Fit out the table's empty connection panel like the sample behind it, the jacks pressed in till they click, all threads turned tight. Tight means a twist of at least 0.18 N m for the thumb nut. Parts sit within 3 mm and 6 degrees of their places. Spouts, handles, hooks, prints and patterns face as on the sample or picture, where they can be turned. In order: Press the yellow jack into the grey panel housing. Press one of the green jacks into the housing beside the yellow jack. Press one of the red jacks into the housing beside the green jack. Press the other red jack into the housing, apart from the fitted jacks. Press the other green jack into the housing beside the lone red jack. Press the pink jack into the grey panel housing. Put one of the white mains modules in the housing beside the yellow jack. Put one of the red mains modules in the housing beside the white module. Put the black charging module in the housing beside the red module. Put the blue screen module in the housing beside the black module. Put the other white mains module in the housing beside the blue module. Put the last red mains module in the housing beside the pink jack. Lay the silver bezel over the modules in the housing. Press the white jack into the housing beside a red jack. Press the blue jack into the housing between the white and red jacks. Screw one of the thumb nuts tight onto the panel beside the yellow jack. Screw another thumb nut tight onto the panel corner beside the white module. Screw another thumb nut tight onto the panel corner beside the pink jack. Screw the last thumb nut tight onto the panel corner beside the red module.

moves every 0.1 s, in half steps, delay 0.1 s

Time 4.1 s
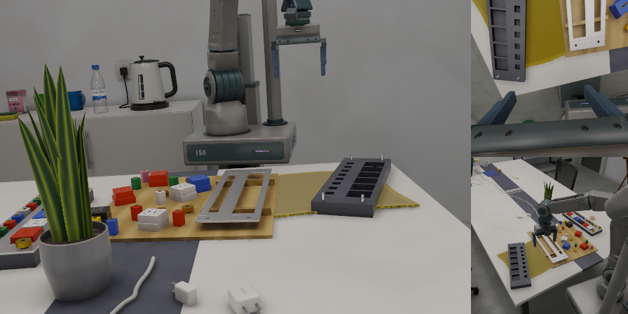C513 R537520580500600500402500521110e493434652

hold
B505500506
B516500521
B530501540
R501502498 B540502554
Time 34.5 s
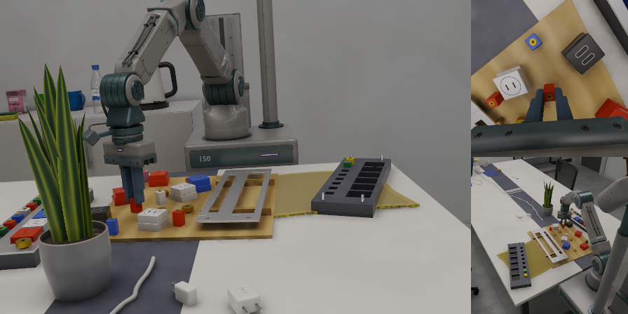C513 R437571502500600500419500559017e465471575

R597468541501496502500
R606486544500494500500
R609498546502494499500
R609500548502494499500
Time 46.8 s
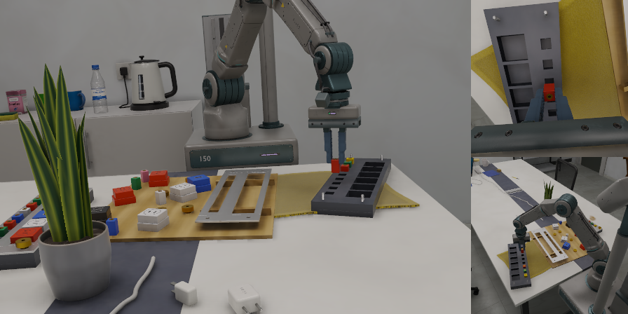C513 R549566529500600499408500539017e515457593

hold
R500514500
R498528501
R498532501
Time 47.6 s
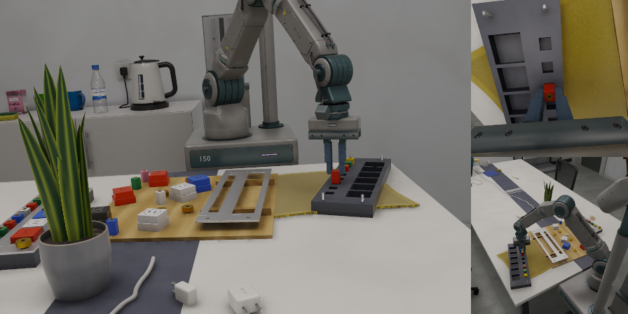C513 R549573529500600499408500538017e516460591

hold
hold
R500512500
R500522500
R500528500
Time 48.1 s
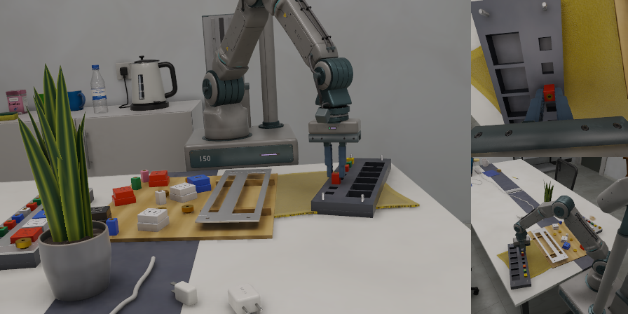C513 R549575529500600499408501538017e517461590

R500528500
R500524500
hold
R500512500
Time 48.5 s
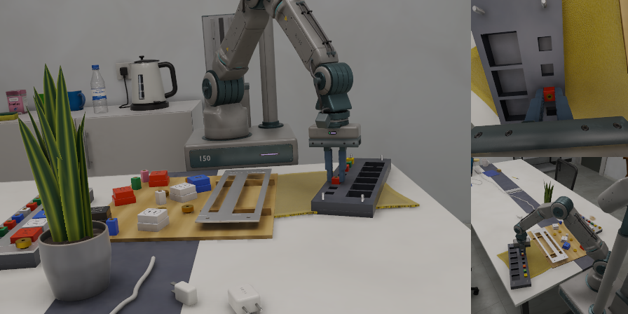C513 R549577529500600499408501538017e518462588

R500504500
R500498500
R500496500
R500494500
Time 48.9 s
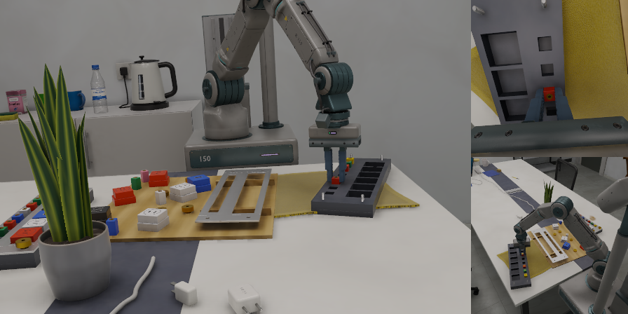C513 R549577529500600499408500538017e517462589

hold
hold
R500494500500500500510
hold
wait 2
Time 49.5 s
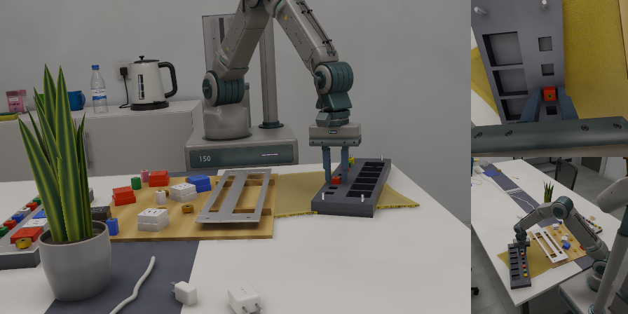C513 R549576529500600499408500538027e517462589

hold
hold
R496476501500502500500
R487454504500504500504
R456446513500504500500
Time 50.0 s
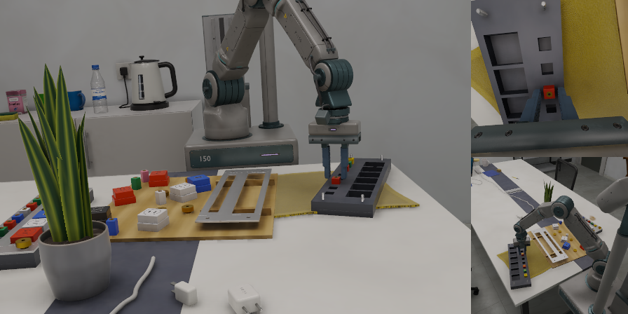C513 R548574529500600499408500539029e517461590

R423462522502504499500
R401478526502504499500
R394490530500506500500
R392498531
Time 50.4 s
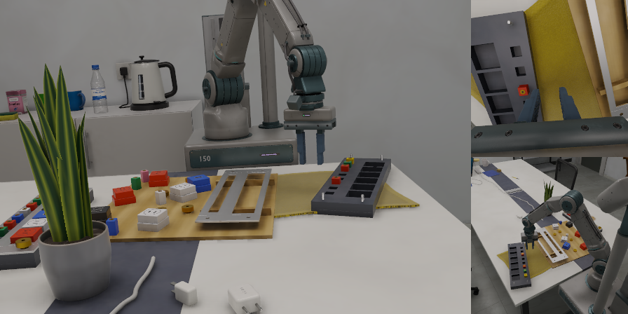C513 R533567533501600500409501542031e509453596

R390500531501506502500
R390500530
R392500531500506500500
R392500529500506500500
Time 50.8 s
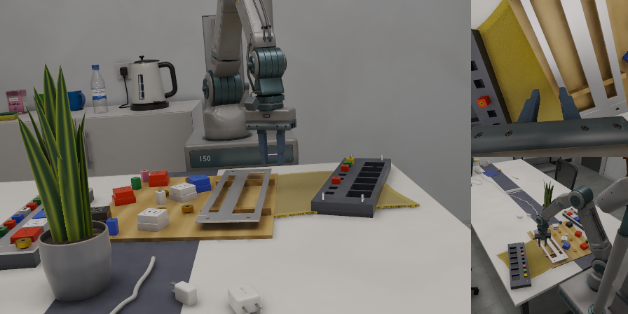C513 R510567539500600500411500545031e499447601

R390500531
R390500531501504502500
R390498531500506500500
R390500530500506500500
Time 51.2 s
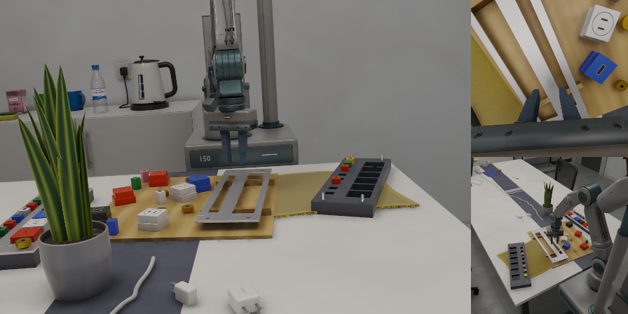C513 R488567546500600500412500548031e490444605

R392500529500504500500
R392500531501504502500
R392500531501506502500
R390500530500506500500
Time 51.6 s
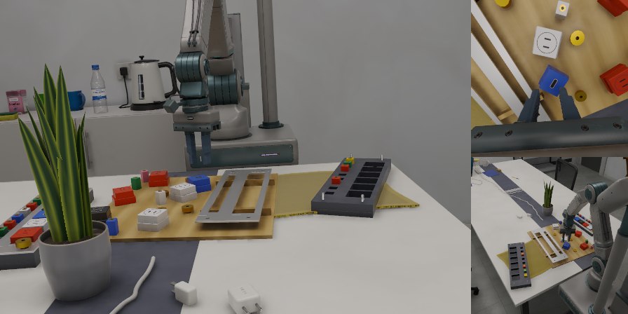C513 R466567552500600500414500551031e481442608

R392502529500506500500
R390508530
R394514530501504502500
R400520529500506500500
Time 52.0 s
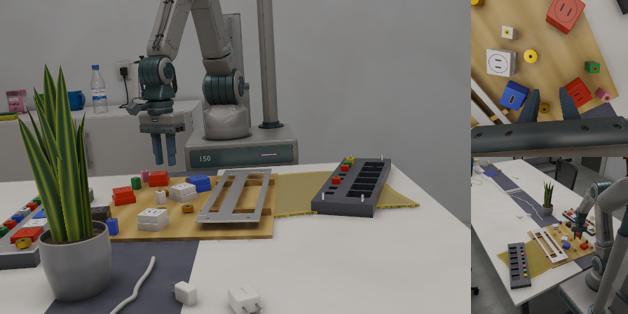C513 R444568558500600499416500554031e473442609

R410522526
R428520518501504502500
R449516512
R475510507
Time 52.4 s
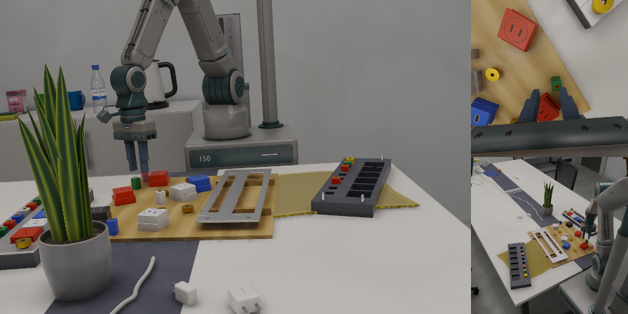C513 R427572562500600500418500557031e463445607

R490504503
R498500501500500500500
hold
R500502500
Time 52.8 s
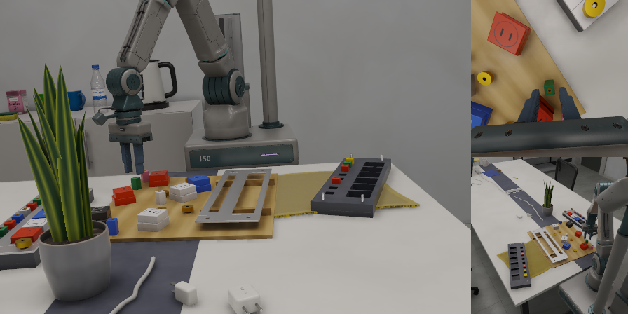C513 R425573563500600500418500557031e462446606

R502514499
R502526499500498500500
R500528500
R501522502500498500500
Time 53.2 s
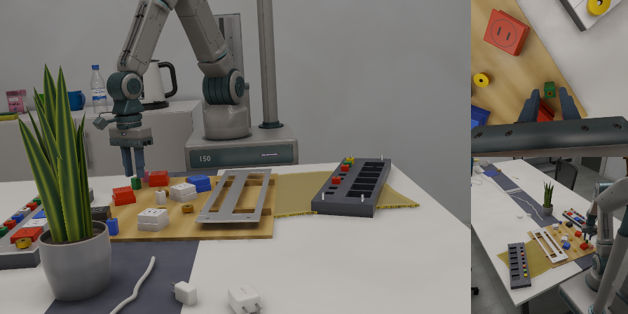C513 R425576563500600500417500556031e461447604

hold
R500504500
hold
R500500500500500500469
hold
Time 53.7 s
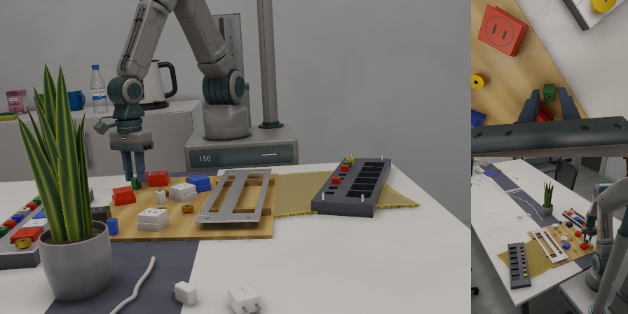C513 R425578563500600500417500556031e459449603

hold
hold
hold
hold
R500464500
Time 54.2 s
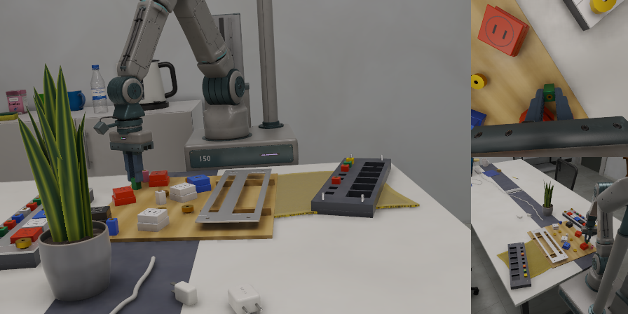C513 R425578563500600500417500556017e459449603

R506430498
R534420488500498500500
R568442474
R594468465502496499500
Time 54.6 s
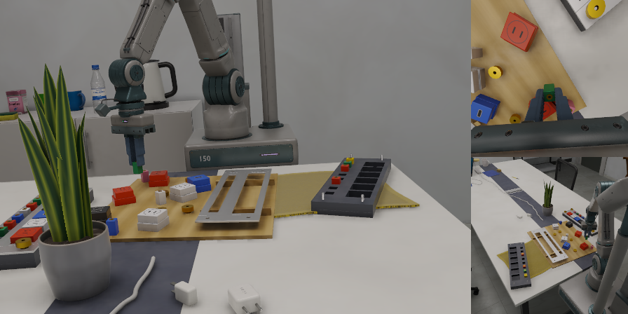C513 R429566562500600500417500555017e464444609

R604486462500496500500
R605496461500494500500
R605500461
R608500463499494498500
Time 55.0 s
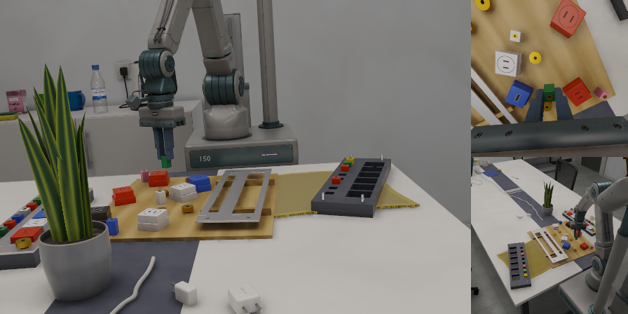C513 R450563554499600500415499553017e474441611

R608500463499494498500
R605500461
R605500461500496500500
R605500461500494500500
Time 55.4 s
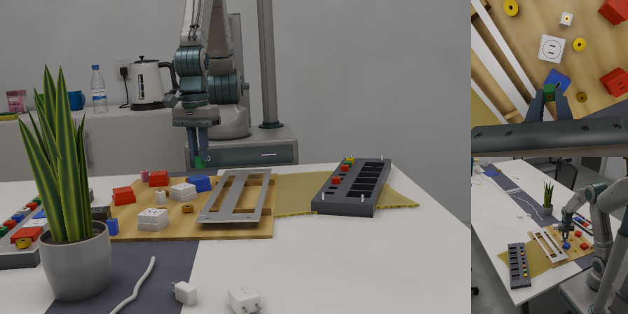C513 R472563546500600500414500550017e481442608

R605500461500494500500
R605500461499494498500
R607500461
R605500461499496498500
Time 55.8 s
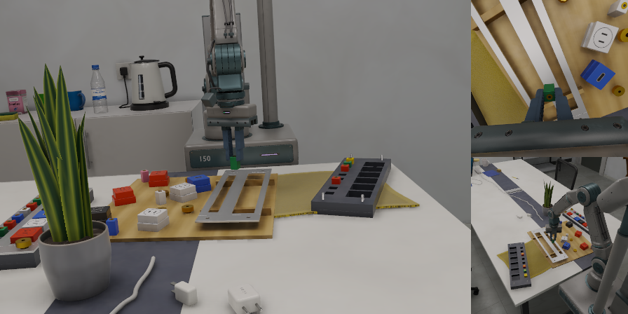C513 R493563538500600500411500546017e489444604

R605500461500494500500
R605500461500494500500
R605502461498494501500
R605504461
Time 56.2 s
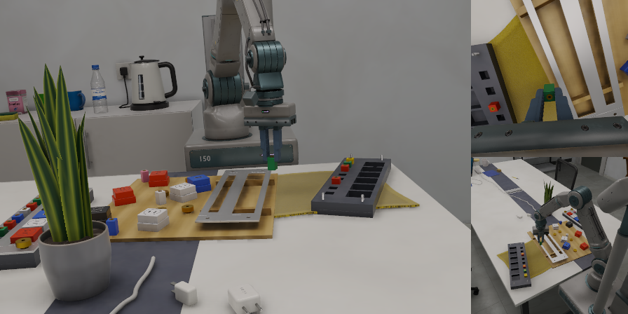C513 R515563531500600500410500543017e498449598

R605506461499494498500
R600510463499494498500
R591512468
R572510475500496500500
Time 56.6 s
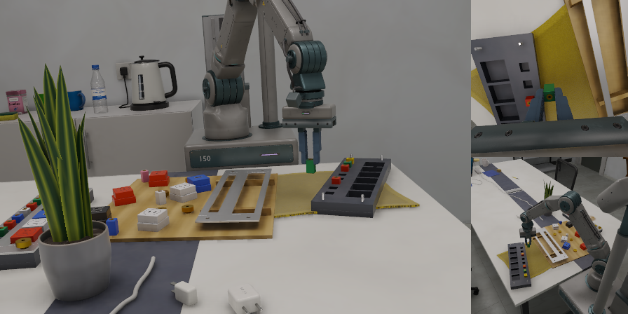C513 R536565523500600500408500540017e508456591

R551508481
R524504489
R508502498
hold
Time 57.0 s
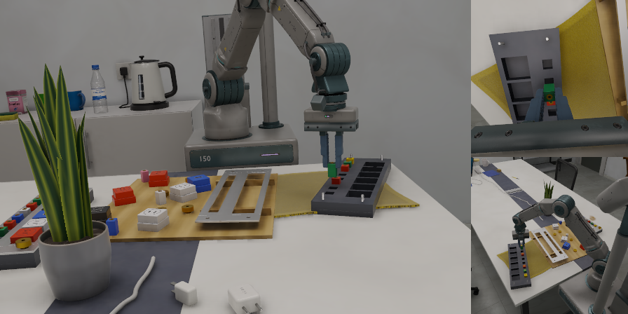C513 R545566520500600500408500539017e514461588

R500500500
R500502500
R500514500
R500526500
R500530500
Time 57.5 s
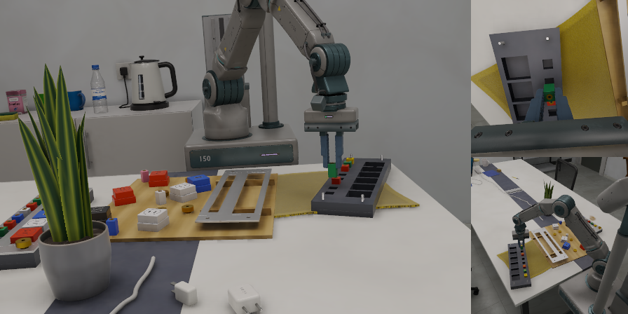C513 R545567520500600500408500539017e514462587

R500526500
R498522501
R498522501
R498516501
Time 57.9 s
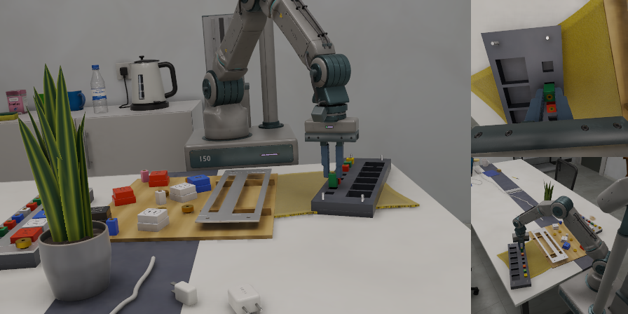C513 R545573520500600500408500539017e515464585

R500508500
hold
hold
R500510500
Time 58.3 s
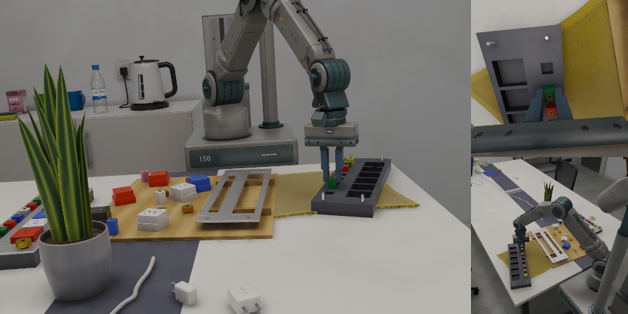C513 R545575520500600500408500539017e515465585

R500520500
R500528500
R500526500
R500522500
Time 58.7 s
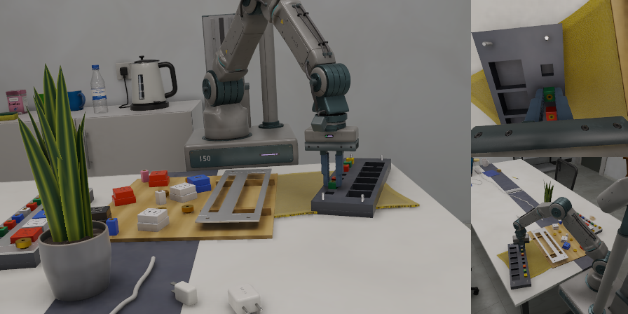C513 R545577520500600500408500539017e516466584

R500518500500500500500
R500512500
R500504500
R500498500
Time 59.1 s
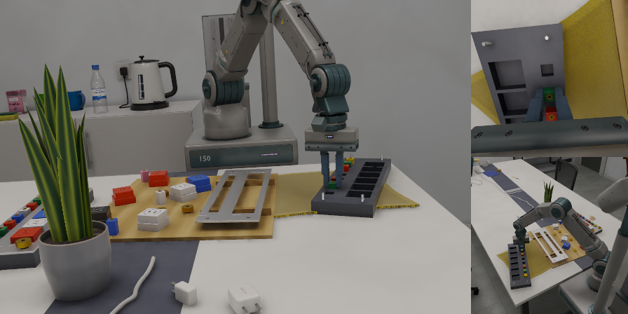C513 R545577520500600500408500539017e516466584

R500494500
hold
hold
R500494500500500500510
hold
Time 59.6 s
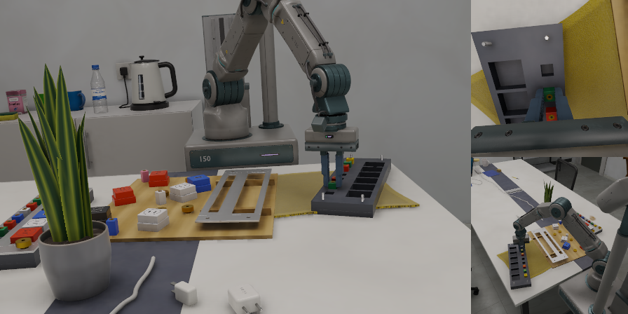C513 R545577520500600500408500539017e516466584

hold
hold
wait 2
R497476503500494500500
R490452507500490500504
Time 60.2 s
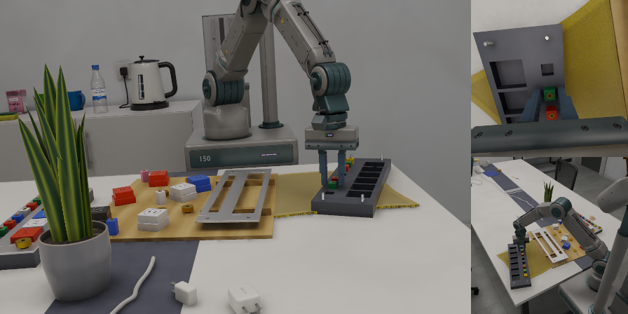C513 R545577520500600500408500539027e516466584

R460446522500484500500
R428460537500482500500
R406478548500480500500
R399490554500478500500
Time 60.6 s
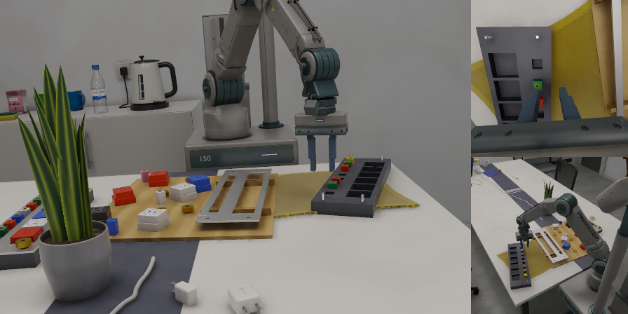C513 R538568524500600500404500529031e510458590

R397500555500478500500
R396500553502480499500
R397498555502480499500
R397500555501480502500
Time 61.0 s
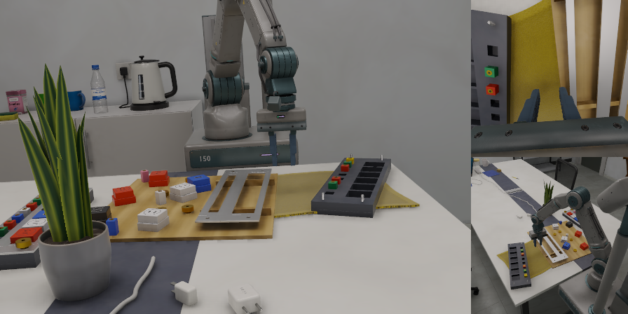C513 R517567534500600499401500515031e498449597

R397500555501480502500
R396500553500480500500
R396500553500478500500
R397500555501478502500
